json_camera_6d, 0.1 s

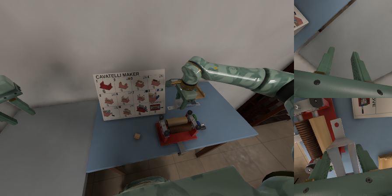R 178 27 531, -1 66 75, -18 -74 65, 53. L -405 58 316, 1 66 75, -66 57 -50, 36. Base. Camera 591, 0 -67 -74
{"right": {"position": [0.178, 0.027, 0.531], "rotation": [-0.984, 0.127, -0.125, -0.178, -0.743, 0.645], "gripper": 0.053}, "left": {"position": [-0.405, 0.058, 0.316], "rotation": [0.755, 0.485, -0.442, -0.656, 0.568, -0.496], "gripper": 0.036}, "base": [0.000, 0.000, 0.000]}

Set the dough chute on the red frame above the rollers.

{"right": {"position": [0.138, 0.051, 0.496], "rotation": [-0.984, 0.125, -0.130, -0.179, -0.739, 0.650], "gripper": 0.043}, "left": {"position": [-0.405, 0.058, 0.316], "rotation": [0.755, 0.485, -0.442, -0.656, 0.569, -0.496], "gripper": 0.036}, "base": [0.000, 0.000, 0.000]}
